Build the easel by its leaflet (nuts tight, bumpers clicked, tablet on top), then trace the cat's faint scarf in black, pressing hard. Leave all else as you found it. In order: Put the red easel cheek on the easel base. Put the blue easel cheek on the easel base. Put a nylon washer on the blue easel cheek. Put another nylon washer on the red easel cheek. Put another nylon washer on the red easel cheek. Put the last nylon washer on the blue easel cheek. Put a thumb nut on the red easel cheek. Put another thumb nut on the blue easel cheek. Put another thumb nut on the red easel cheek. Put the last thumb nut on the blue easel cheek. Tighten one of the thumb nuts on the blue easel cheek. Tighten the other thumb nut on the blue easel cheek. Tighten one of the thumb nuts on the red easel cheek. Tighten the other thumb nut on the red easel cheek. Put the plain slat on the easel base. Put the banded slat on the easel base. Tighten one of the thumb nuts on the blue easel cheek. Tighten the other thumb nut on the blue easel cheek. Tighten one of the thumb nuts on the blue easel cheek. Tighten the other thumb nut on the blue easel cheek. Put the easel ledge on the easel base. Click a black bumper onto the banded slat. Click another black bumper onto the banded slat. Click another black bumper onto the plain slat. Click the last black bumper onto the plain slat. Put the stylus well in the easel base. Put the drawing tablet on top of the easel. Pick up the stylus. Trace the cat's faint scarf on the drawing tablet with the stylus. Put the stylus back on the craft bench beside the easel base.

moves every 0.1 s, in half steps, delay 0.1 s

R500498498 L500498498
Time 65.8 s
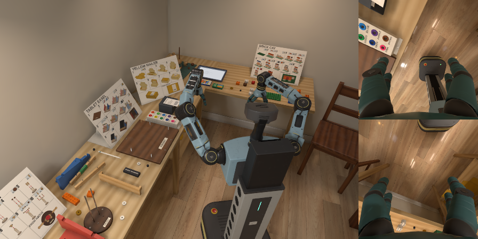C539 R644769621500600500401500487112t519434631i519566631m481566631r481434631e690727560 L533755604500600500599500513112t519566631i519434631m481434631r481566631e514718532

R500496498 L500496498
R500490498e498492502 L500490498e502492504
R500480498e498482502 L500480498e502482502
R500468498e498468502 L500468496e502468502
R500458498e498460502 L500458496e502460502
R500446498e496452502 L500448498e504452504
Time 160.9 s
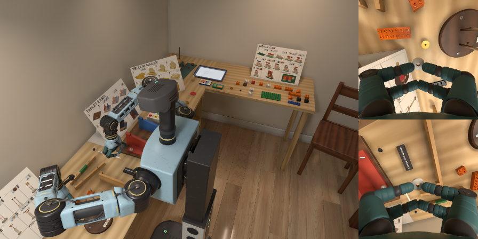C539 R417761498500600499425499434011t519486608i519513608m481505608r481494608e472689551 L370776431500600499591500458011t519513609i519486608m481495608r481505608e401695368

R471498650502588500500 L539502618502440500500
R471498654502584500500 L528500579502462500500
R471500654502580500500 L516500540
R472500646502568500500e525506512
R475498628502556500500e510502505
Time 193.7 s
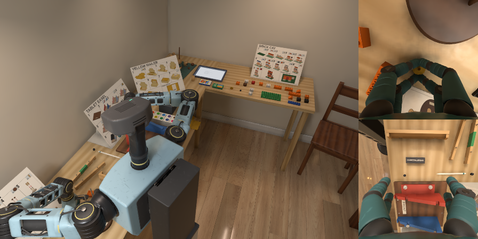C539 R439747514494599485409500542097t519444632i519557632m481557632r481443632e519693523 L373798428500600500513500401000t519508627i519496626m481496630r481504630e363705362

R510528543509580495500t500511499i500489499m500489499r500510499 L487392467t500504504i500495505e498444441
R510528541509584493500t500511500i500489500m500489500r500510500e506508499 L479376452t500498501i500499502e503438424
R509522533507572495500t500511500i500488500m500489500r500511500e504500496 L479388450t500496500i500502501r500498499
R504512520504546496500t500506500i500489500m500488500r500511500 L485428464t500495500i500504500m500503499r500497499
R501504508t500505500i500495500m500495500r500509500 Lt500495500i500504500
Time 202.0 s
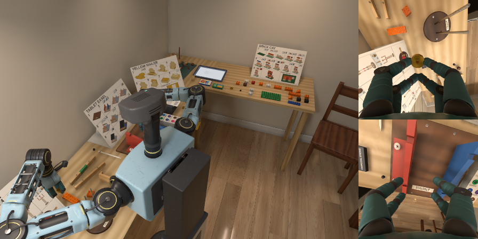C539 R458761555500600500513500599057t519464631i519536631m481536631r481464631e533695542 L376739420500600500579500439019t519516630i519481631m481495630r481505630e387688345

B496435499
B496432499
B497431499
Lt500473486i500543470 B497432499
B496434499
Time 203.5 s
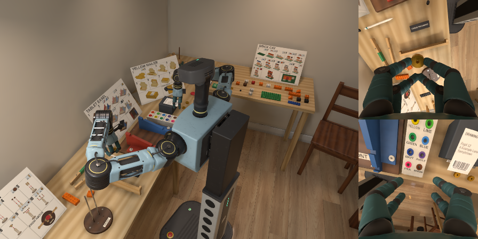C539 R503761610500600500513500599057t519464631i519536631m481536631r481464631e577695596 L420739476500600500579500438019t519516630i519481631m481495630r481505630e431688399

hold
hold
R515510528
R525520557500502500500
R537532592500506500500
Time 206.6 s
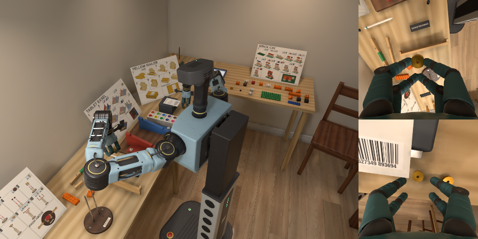C539 R520796653500600499522501598042t519471631i519530631m481529631r481470631e561708598 L419739475500600500579500438019t518516630i519481631m481495630r481505630e430688399

R502530498t500505500i500495500m500495500r500506500
Rt500505500i500494500m500495500r500506500
Rt500505500i500494500m500495500r500506500
Rt500505500i500495500m500495500r500506500
Rt500505500i500494500m500495500r500506500
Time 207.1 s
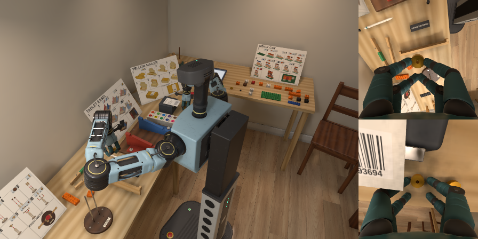C539 R520800653500600500522500598028t519479631i519523631m481522631r481478631e560710598 L419739475500600500579500438019t518516630i519481631m481495630r481505630e430688399

Rt500505500i500494500m500495500r500506500
Rt500501500i500497500m500495500r500506500
Ri500499500m500495500r500506500
Rt500499500m500495500r500506500 Lt501474487i499544468
Rm500495500r500506500
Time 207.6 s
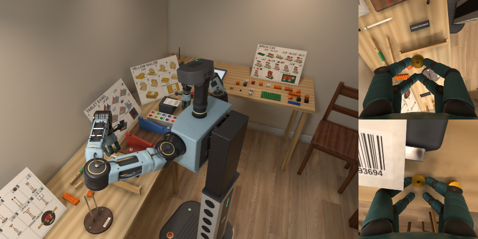C539 R520800653500600500522500598025t519480631i519521632m481515631r481487631e560710598 L419739475500600500579500438019t518516630i519481631m481495630r481505630e430688400

Rm500495500r500506500
Rm500495500r500506500
Rm500495500r500506500
Rm500495500
Rm500495500
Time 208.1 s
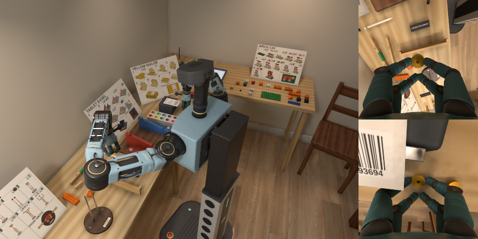C539 R520800653500600500522500598025t519480632i519521632m481509631r481494632e560710598 L419739475500600500579500438019t519517630i519481630m481495630r481505630e430688400

Rt500508497i500489496m500491495r500510495
Rt500519492i500471487m500475484r500526483
Rt500528485i500459474m500464471r500538469
Rt500529484i500457471m500462468r500539466
Rt500528485
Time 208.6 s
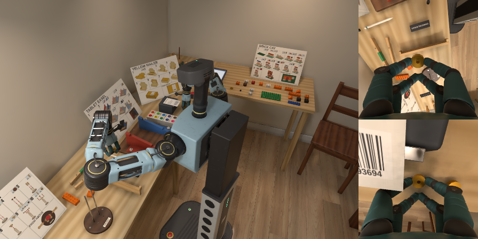C539 R520800653500600500522500598019t518484629i519519631m481506630r481496630e560710598 L419739475500600500579500438019t519517630i519481630m481495630r481505630e430688400

R502480498t500527486i500457471
R502450498
R500408498e534456503
R498374496e542444502
R487358487500488500500e540442500
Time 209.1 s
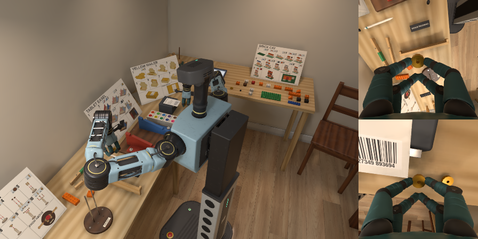C539 R520788653500600500522500598019t518484629i519519631m481505630r481496630e565704598 L419739475500600500579500438019t519517630i519481630m481495630r481505630e430688399

R467358471500470500500
R437382448500450500500
R409418427498436500500
R386454411498426500500
R377478402498420498500
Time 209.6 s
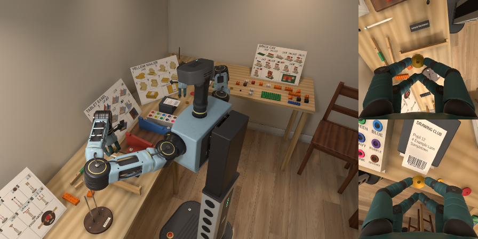C539 R506766643499600500488499599019t518484629i519519631m481505630r481496630e567696598 L419739475500600500579500438019t519517630i519481630m481495630r481505630e430688400

R371490397500416500500e427488505
R373496397500414500500e417488502
R373498397498414502500
R375498399498416502500
R375504399498420502500
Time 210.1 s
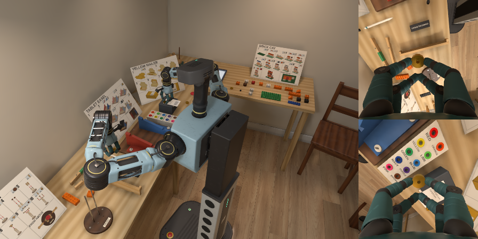C539 R479765622500600500432500573019t518484629i519519631m481505630r481496630e551694598 L419739475500600500579500438019t519517630i519481630m481495630r481505630e430688399

R377514400500426502500
R392540411500436502500e394516472
R414574429500452502500
R446598455500468502500
R474604477
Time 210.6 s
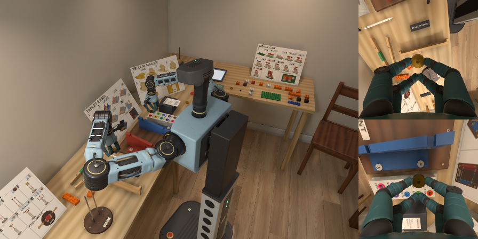C539 R457776604500600500407500537019t518484629i519519631m481505630r481496630e530699593 L419739475500600500579500438019t519517630i519481630m481495630r481505630e430688399

R493582491
R502548500
hold
hold
hold
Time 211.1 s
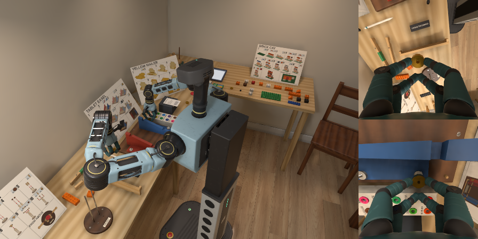C539 R456787603500600500406500535019t518484629i519519631m481505630r481496630e527705591 L419739475500600500579500438019t519517630i519481630m481495630r481505630e430688399

Ri500457470
hold
hold
hold
hold
R504498500
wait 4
R502504498502500500500
R502508498
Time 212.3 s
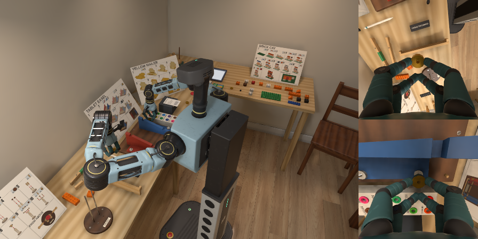C539 R456787604499600500406499535019t518484629i519519631m481505630r481496630e528705591 L419739475500600500579500438019t519517630i519481630m481495630r481505630e430688399

R504512496504500498500
R504512498
R504514498
R502514498t500526487i500456469
R502514498
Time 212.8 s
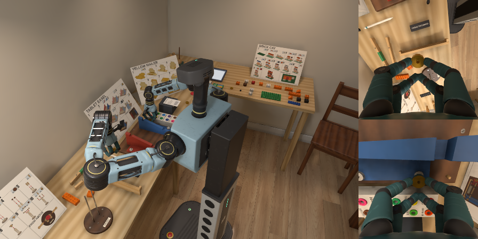C539 R456789604500600502406500535019t518484629i519519631m481505630r481496630e527706591 L419739475500600500579500438019t519517630i519481630m481495630r481505630e430688399

R502498498
hold
hold
hold
hold
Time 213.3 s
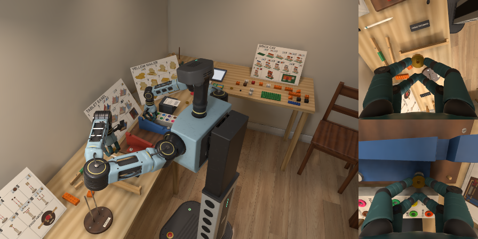C539 R456790604500600502406499535019t518483630i519518630m481505630r481496630e527706591 L419739475500600500579500438019t519517630i519481630m481495630r481505630e430688399

hold
R502492500
R502486500
hold
R502492498
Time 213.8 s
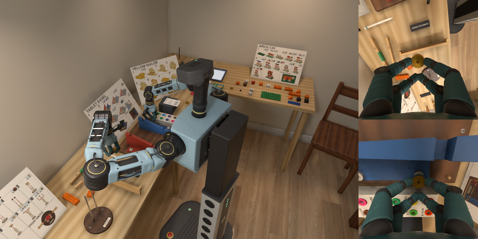C539 R456788604500600502406499535019t518483630i519519631m481505630r481496630e527705591 L419739475500600500579500438019t519517630i519481630m481495630r481505630e430688399

hold
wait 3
R502500498
R500504498
R500506498
R500508500
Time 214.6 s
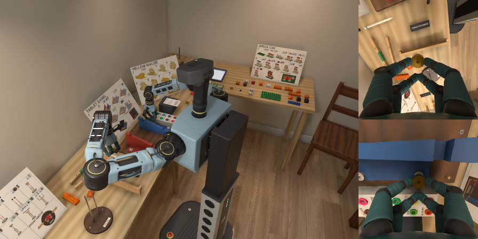C539 R456788603500600502406500535019t518483630i519519631m481505630r481496630e527706591 L419739475500600500579500438019t519517630i519481630m481495630r481505630e430688399

hold
hold
R502500498
R502500496
hold
hold
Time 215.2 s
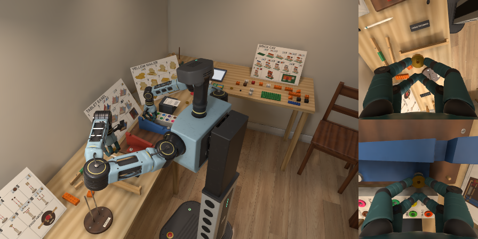C539 R456790603500600502406499535019t518483630i519519631m481505630r481496630e527706591 L419739475500600500579500438019t519517630i519481630m481495630r481505630e430688399

hold
R504500500
hold
Lt500474488i500544467
hold
R502498500
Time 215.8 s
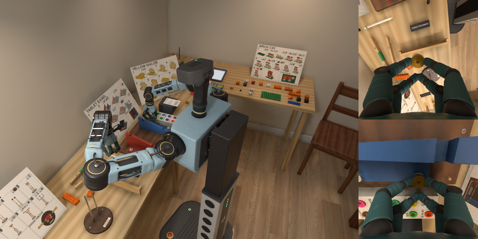C539 R456790603500600502406499535019t518483630i519519631m481505630r481496630e527706591 L419739475500600500579500438019t519517630i519482630m481495630r481505630e430688399

R500498500
R500500500 Lt500472486i500542469
R500502498
R502504498
R504506498
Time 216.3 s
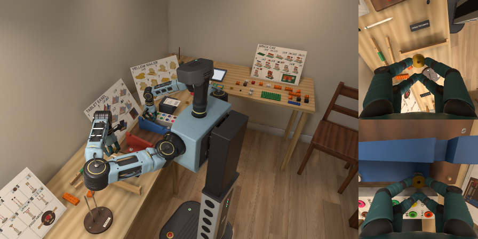C539 R456790603500600502406500535019t518483630i519519631m481505630r481496630e526707590 L419739475500600500579500438019t519518631i519483629m481495630r481505630e430688399

R504508498
R504510498
hold
hold
R502498498
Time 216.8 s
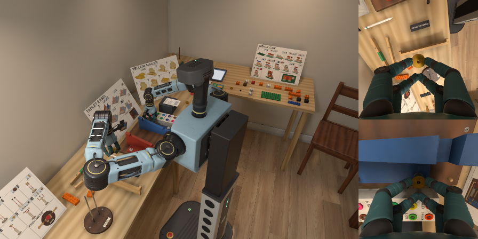C539 R456792603500600502406499535019t518483630i519518630m481505630r481496630e526708590 L419739475500600500579500438019t519518631i519483629m481495630r481505630e430688399

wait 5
Rt500518493i499468483m500473482r500528481
R502500498502500500500t500504499i500492498m500493497r500507497 Lt499471485i500541470
Rt500499500i500502500m500502500r500498500
Rt500497500i500504500m500503500r500497500
Rt500494500i500506500m500508500r500492500
Rt500487500i500511500m500518500r500480500
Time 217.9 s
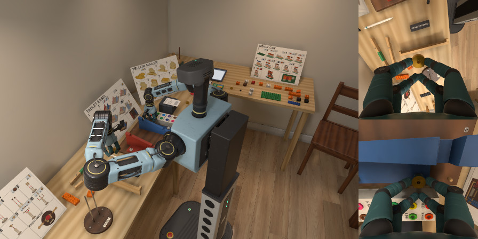C539 R456792603500600502406499535026t518480630i519522631m481509630r481493631e526707590 L419739475500600500579500438019t518518631i519483629m481495630r481505630e430688399

R502498500t500491501i500508500
Rt500498501i500502500m500512500r500486500
Ri500498500m500506500
hold
hold
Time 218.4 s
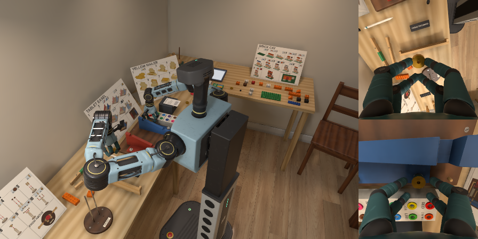C539 R456792603500600503406499535040t518472631i519529631m481526631r481474631e526707590 L419739475500600500579500438019t518518631i519483629m481495630r481505630e430688399

hold
R506476499 L506516523500498500500
R514452497 L511534549500494500500
R537432494 L516556580500490500500
R563430490 L521570598500486500500
R590438485 L523580611502482500500
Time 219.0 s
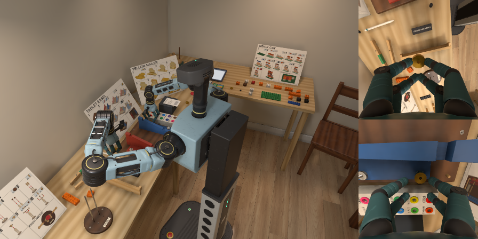C539 R458786603500600503406499535038t518473631i519527631m481527631r481473631e530704592 L420743482500600499580500440019t518518631i519483629m481495630r481505630e427687406

R602448482 L525584617502480502500e468510625
R602460480 L525584619502480502500e477514632
R590468483e583480512 L523584619502478502500
R559480488 L523586619504478500500i499541471
R531490493 L521588617504480500500
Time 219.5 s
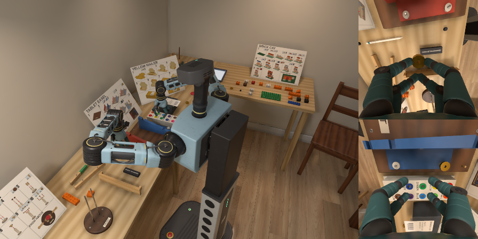C539 R478774599499600503406498535038t518473631i519527631m481527631r481473631e553697599 L425763508500600498589499454019t518518631i519483629m481495630r481505630e421691438

L520588608504482500500
L519588596504486502500
L515584570504490502500
L510576543504494502500
L506552519
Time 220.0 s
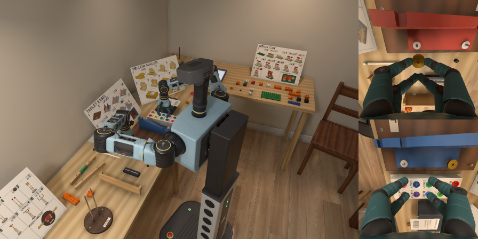C539 R480774599500600503406499535038t518473631i519527631m481527631r481473631e554697599 L428781529500600498593499464019t518518631i519483630m481495630r481505630e425702458

hold
hold
hold
L500500498t501471484i499541472
hold
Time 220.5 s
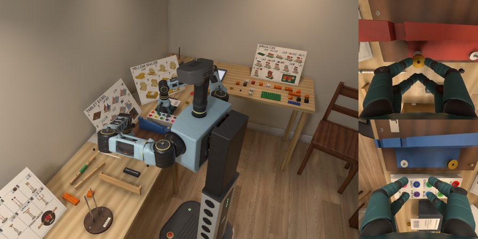C539 R480774599500600502406499535038t518473631i519527631m481527631r481473631e554697599 L429786531500600499594500465019t518518631i519483630m481495630r481505630e425704459

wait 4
R500498496
hold
hold
L500500498
L500506496
